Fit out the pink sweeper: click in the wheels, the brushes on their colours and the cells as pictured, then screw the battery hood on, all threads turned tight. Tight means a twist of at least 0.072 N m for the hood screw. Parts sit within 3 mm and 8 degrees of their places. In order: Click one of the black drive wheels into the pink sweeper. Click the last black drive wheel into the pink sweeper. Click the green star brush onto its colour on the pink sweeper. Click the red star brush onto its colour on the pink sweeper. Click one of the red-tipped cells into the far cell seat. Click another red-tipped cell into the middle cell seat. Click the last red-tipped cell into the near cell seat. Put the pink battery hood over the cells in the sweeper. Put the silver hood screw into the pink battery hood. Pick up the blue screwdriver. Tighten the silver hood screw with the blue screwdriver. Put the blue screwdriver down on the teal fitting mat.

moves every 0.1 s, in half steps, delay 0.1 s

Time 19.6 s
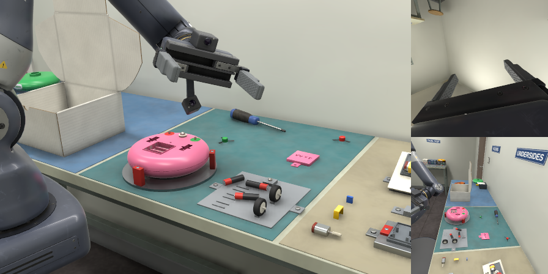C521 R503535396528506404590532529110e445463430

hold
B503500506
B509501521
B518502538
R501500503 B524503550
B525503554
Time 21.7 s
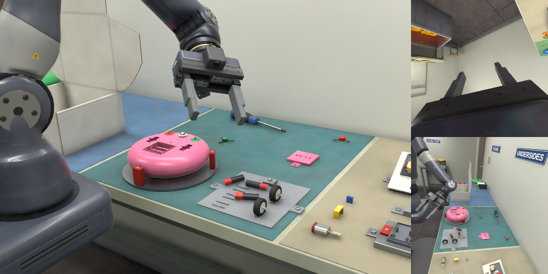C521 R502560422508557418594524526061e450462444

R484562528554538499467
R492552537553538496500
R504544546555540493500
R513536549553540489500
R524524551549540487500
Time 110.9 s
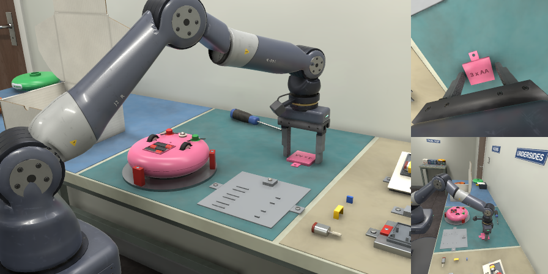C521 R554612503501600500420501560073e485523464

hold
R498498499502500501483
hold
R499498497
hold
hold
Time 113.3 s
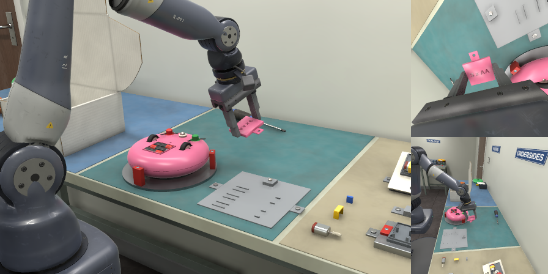C521 R517588499526595520437532429059e445489445

R448490491482436487500
R445490491481434489500
R447492492479434492500
R445492491480434495500
R445494491479434497500
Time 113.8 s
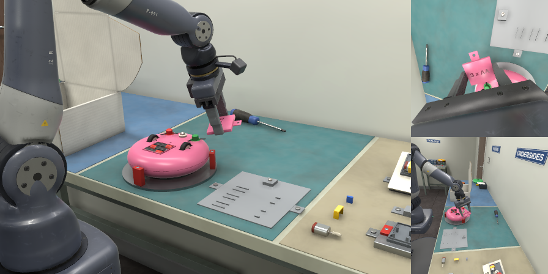C521 R503586497522596517494519402059e436486440

R443494490479436500500
R442496492478434501500
R438498492479434504500
R436500491481436510500
R433502489481436512500
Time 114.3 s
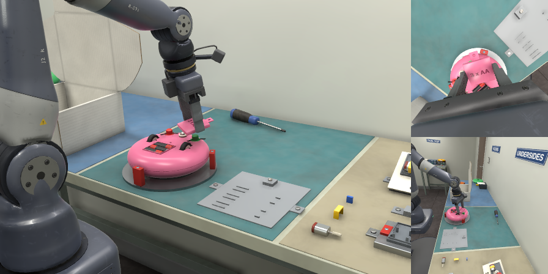C521 R488585495513599510547503412059e431485437

R434506490483440513500
R441510491487450511500
R449514492490464510500
R465518493496482507500
R481518496498494503500
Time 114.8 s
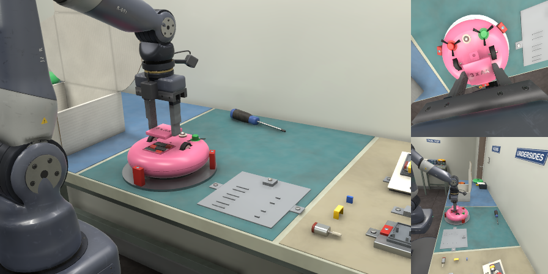C521 R472589493500600500581500442059e428485437

R492512498
hold
hold
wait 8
R500502500
hold
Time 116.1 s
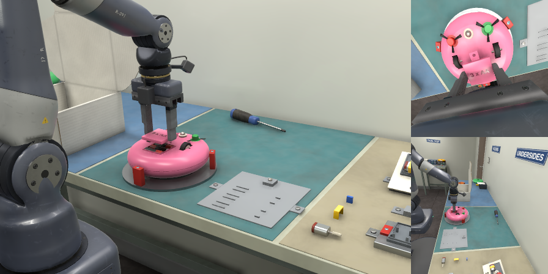C521 R471590492499600500582500442059e429485438

R503500499
hold
hold
R497512494501500498500
R494522490
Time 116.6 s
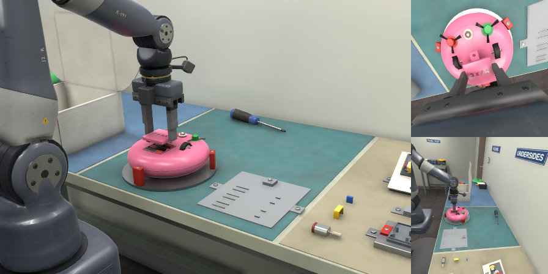C521 R471592492500600500582500442059e429485438

R495522493
R498518496
R499514497
R501510498
R504506498
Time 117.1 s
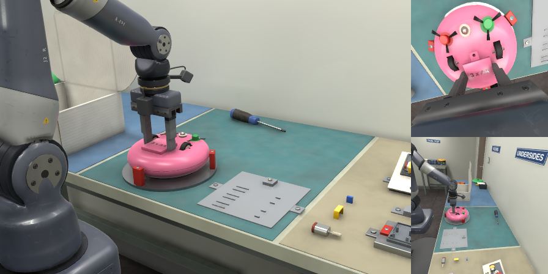C521 R470596491500600500582500442059e430485439

R506504497
R501504498
R496504502
R499504502
R503504499
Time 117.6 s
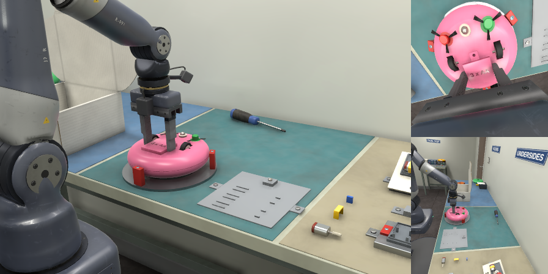C521 R470596491500600500582499442059e430485439

R504504500
R505504503
R501504498
R499504495
R500506496
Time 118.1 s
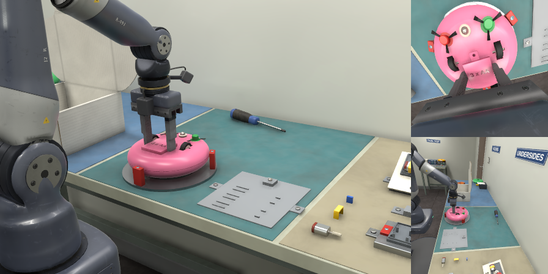C521 R470596491500600500581500442059e430485439

R501506498
R501504498
R501502498500500500510
R501502498500500500508
hold
hold
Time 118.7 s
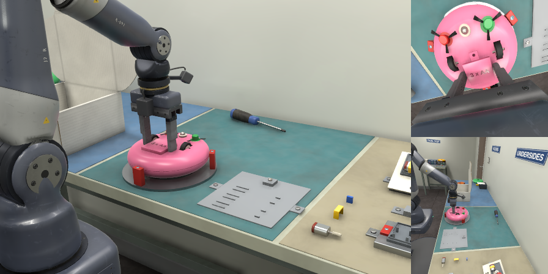C521 R470597491500600500581500442067e430485439

hold
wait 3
R509480496
R523462492501500498500
R553458484507500492500
R582466478512500484460
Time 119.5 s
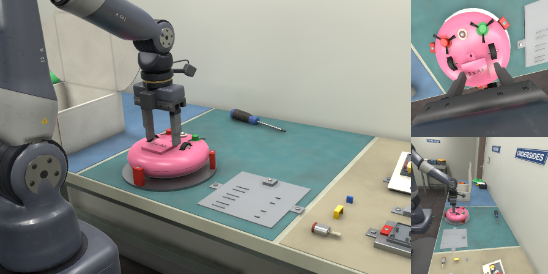C521 R476590490503600502582499442067e429485436

R599478472515500478460
R605492470514500480460
R608504470509500484500
R607512471
R605520470497500501500
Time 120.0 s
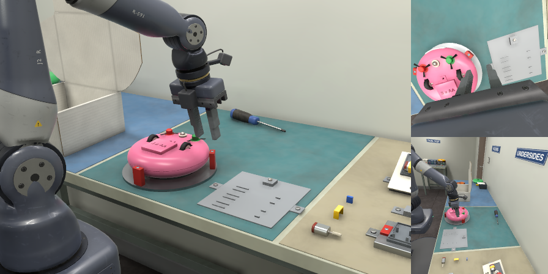C521 R503588482516598512581493442026e435486436

R602526471492500509500
R594532473489500515500
R586536476487500518500
R569538480488500516500
R550538485491500511500
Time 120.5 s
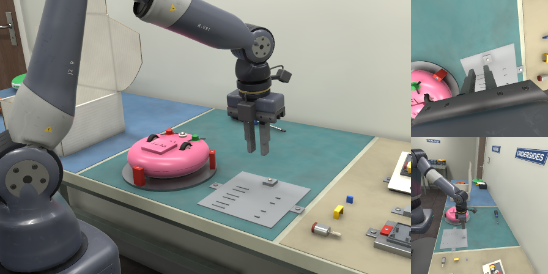C521 R527597475502600503582500442022e460495445

R531532490494500506500
R513524494
R504512498
hold
hold
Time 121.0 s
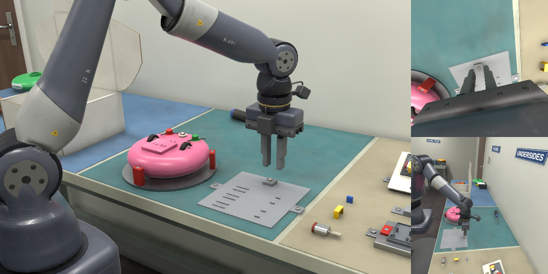C521 R532602474500600500582500442022e467499446

hold
hold
hold
R498500499
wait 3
R496512500
R493524500
R494530499
R496528500
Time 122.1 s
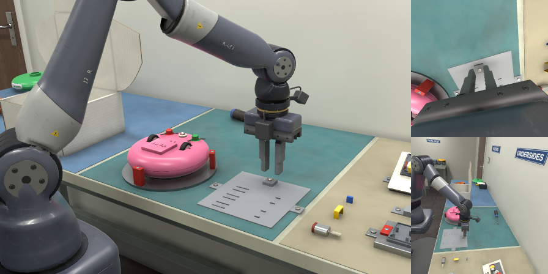C521 R531607474500600500582500442022e468500447

R498522499
R498514499
hold
hold
R498502499500500500478
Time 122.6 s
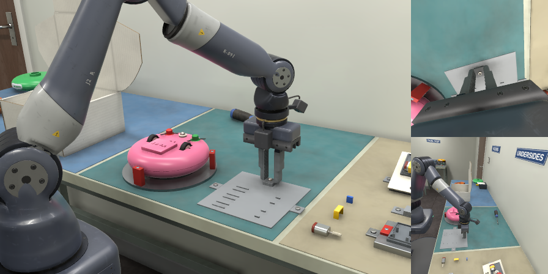C521 R531610474500600500582500442022e469501448

hold
R497502501500500500500
hold
hold
hold
R498488499
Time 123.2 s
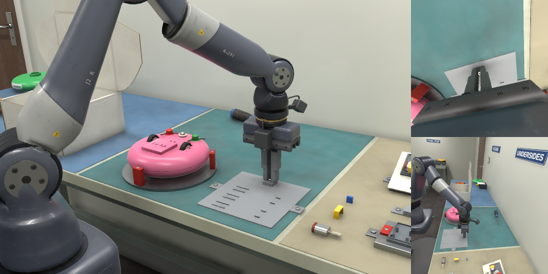C521 R531610474500600500582500442008e469501448

R497472501
R494452503
R484440507
R463430516
R440430528
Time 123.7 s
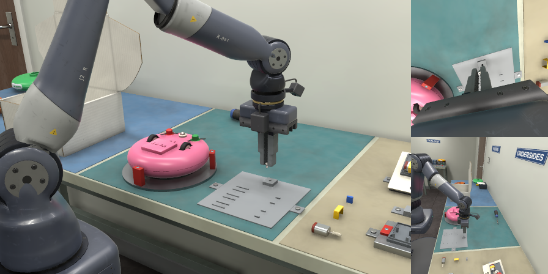C521 R527598476500600500582500442008e461496446

R422440536
R415454539
R409466542
R406478543
R404486546
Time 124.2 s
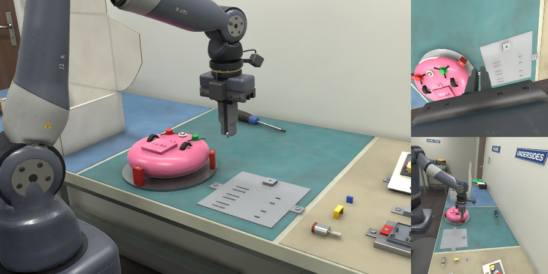C521 R506586485501600500582499442008e446489444

R404494546
R409502542
R415510539
R430520533
R449524524
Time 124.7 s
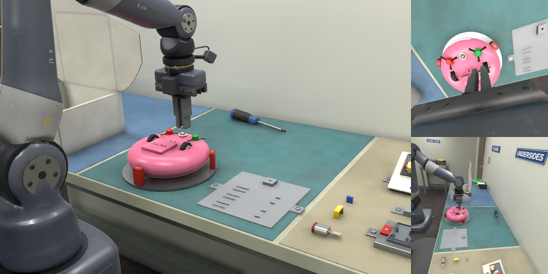C521 R482587497501600500582499442008e435486442

R470524513
R487520506
R495512501
hold
hold
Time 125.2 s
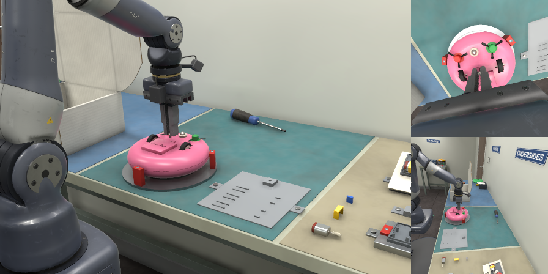C521 R476592500500600500582500442008e434487444

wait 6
R501502498
R499506497502500501500
R499508497
R499508497
R501508498
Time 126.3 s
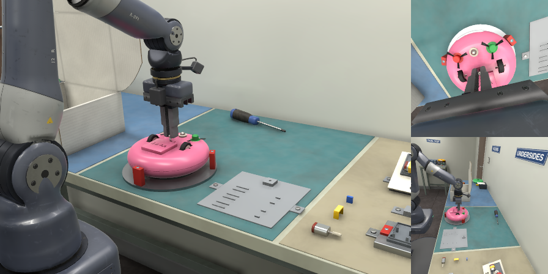C521 R476593500500600501582500442008e434487445

R501510498
R501512498
R499510497
R501500498500500500500
hold
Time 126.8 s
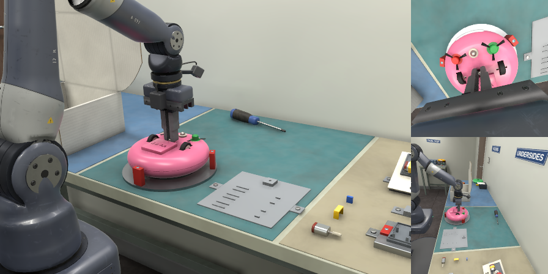C521 R476595500500600501582501442008e435487446

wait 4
R501500498500500500510
R501500498498500499507
hold
hold
hold
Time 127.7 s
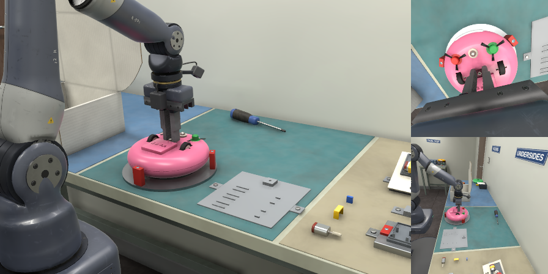C521 R476595500500600500582500442015e435487446

R502486504
R508470514
R519462539506490497500
R532464565515478490528
R542472584520466481500
R545482593522458478500
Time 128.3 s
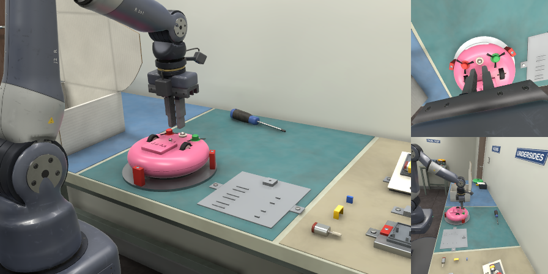C521 R481588508503600506586500449016e436487447

R549492600521450475500
R550498598517448471500
R550502598511446469500
R550506598505444471500
R549510595499444474500
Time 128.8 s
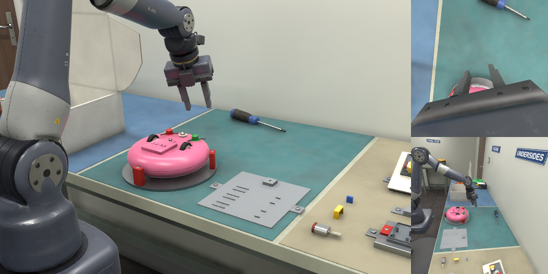C521 R495586537520594527598480496043e443493461

R549512595492444477500
R547516594486448480500
R546522591482452483500
R546526589480456486500
R543528582479460492500
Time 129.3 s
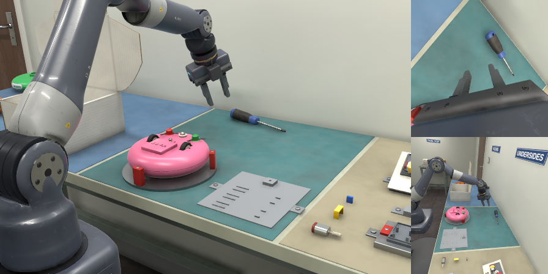C521 R508591563523594526583467545043e454511482

R537528572482468494500
R530528556488478497500
R522524538494488499500
R515522522
R507510508
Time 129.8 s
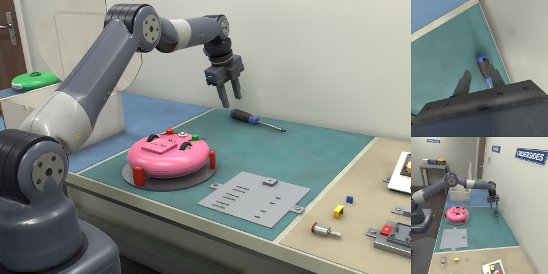C521 R517598578520596518570473566043e462531496

R502502501
hold
hold
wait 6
R499496497
hold
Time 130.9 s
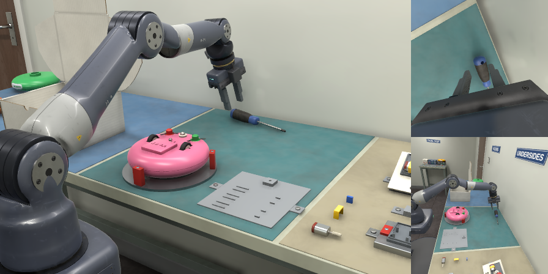C521 R517600579521596519570472566043e462533497

hold
R501502498
R506516501500496500500
R510530506500494500500
R514540508502494501500
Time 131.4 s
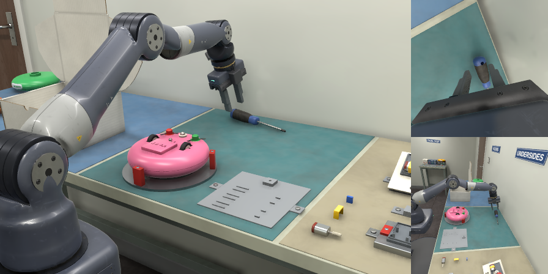C521 R519603580520596519568472568043e463536498

R512540507502494501500
R509530505
R505518503
R502508501
hold
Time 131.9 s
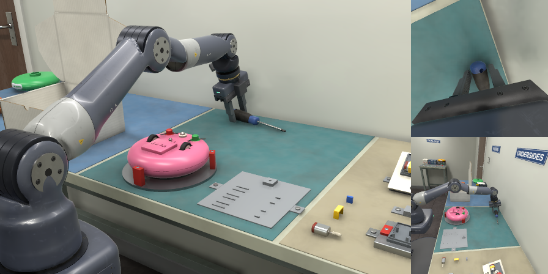C521 R521610582519596520566472569043e465541499

hold
hold
R501502498500500500460
R501502498500500500460
R501500498500500500462
hold
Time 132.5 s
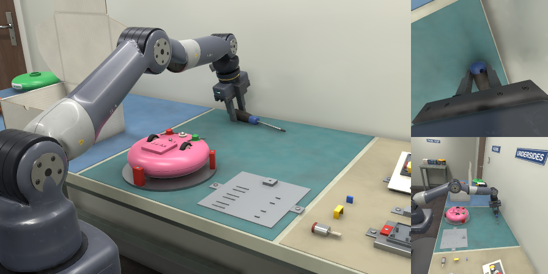C521 R521611582519596520566473570033e465542499

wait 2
R501478498506498506500
R498454496512494511500
R488430484520492521500
R478420471524490530500
R473416459526488536500
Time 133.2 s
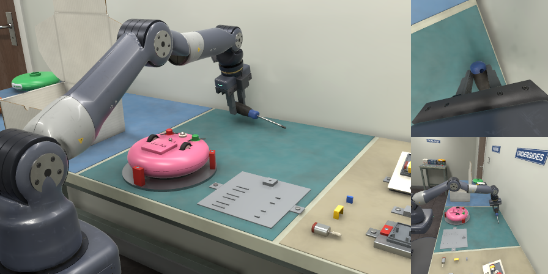C521 R519600580507595531567473569033e467531492

R469420450524488539500
R468426443524490539500
R468430435524490542500
R469434429523490544500
R473440427522490543500
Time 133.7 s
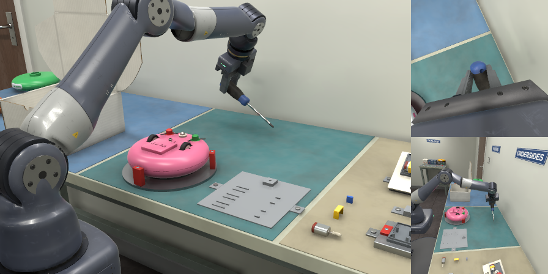C521 R511581566470581551568481570033e470516476

R476446422523492544500
R476450417523494544500
R479458412525494545500
R483466409525494545500
R487476410523496544500
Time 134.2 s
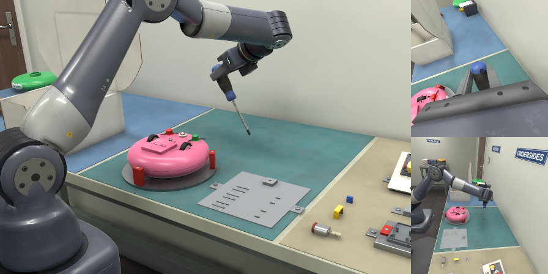C521 R504568544441550563570492571033e474510462

R491484412524496542500
R499498426524498535500
R503508442519498527500
R503516467512498516500
R501518487
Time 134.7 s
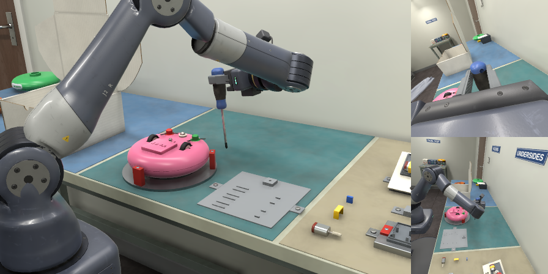C521 R503567525429515569570500572033e481513455

R499512497502500501500
R499504497500500500500
hold
hold
R498506499498500499507
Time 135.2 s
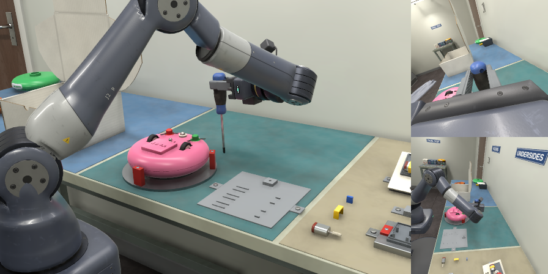C521 R504568524429513569570499572033e482514455

R497504501
hold
R500504500491500492500
R501506498482500483500
R502508497477500475500
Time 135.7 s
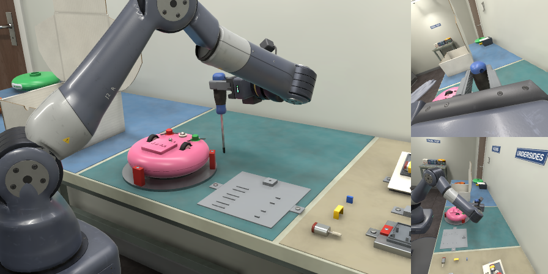C521 R504568525429518569570500572034e481512455

R502508497474500473500
R502510497472500472500
R503512495472500472500
R503512495470500471500
R503512495471500470500
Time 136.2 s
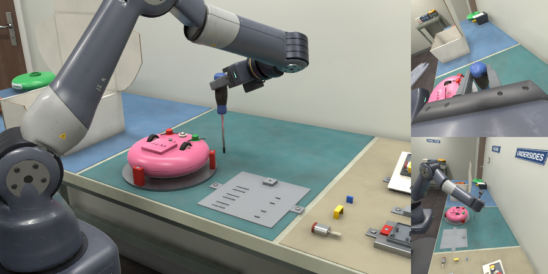C521 R505569524437549561570500572034e473505454

R505512496471500470500
R505512496471500470500
R504512498472500468500
R505512496474500469500
R506512497474500469500
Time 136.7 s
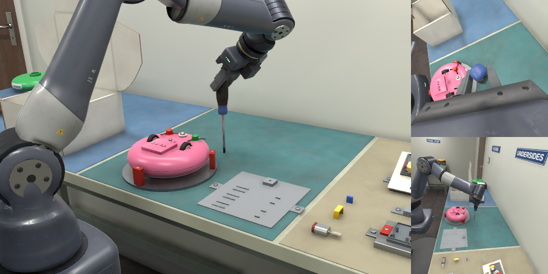C521 R505571523454577544569501572034e464500455

R506510497474500469500
R506510497475500467500
R506510497475500467500
R506508497474498469500
R506508497474498469500
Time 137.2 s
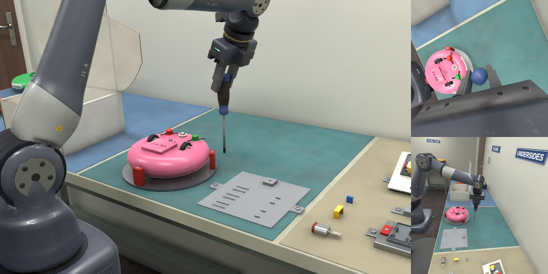C521 R506572521476594522569501572034e457497457

R506506497476500470507
R506506497478500471500
R505506499482500478500
R503506499488500484500
hold
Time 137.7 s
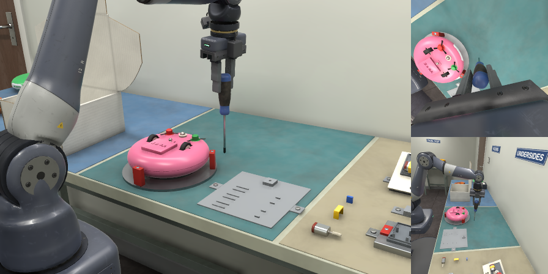C521 R508572521497600502569500572034e452496460

hold
R503504499499500497500
hold
hold
R501504498501500498490
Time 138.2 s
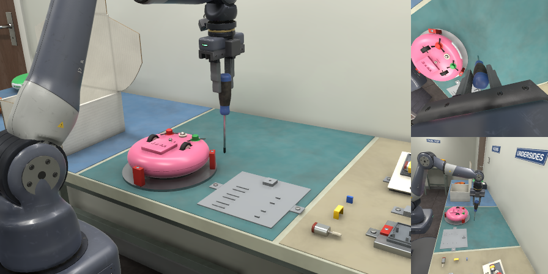C521 R508572521500600500569500573034e452496460

hold
hold
R502504501
hold
hold
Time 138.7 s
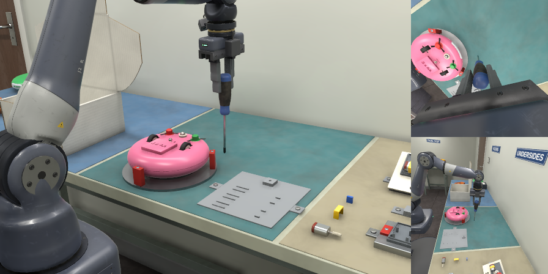C521 R508572521500600500569500573034e452496460

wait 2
R499480497
R496456495503496499500
R484428488502470501500
R471414479500442500500
R457414471500420500500
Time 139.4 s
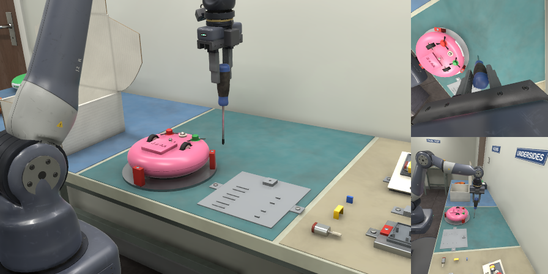C521 R505561519499600501557500582033e448493456

R446424462502408501500
R438442455501404503500
R431454451501404503500
R427468451503408502500
R426478448503416502500
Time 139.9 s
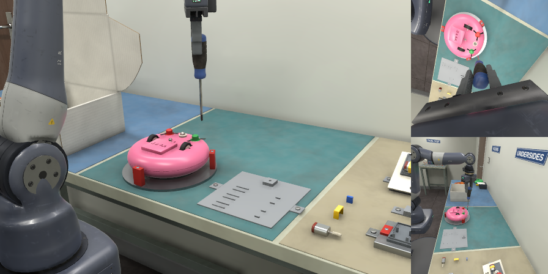C521 R491546509497600501483499599033e438488446

R435492453502438501500
R448506463502458501500
R467514477501478503500
R483516486
R494510494
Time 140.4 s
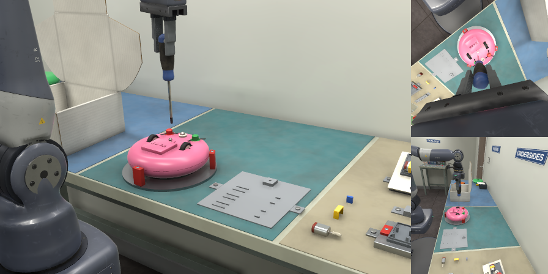C521 R475545499495600501437496577033e426484433

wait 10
R500500500
hold
hold
R501500498
hold
hold
R501504498501500498500
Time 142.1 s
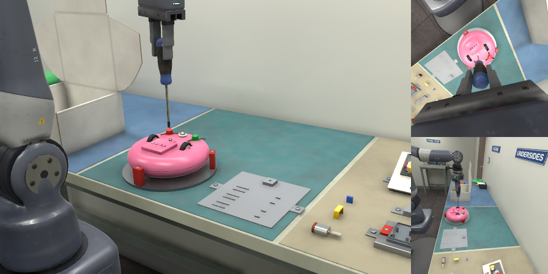C521 R475547498495600501437496577033e425484433

R501508498
R499510497503500499500
R499510497
R499510497
R501510498
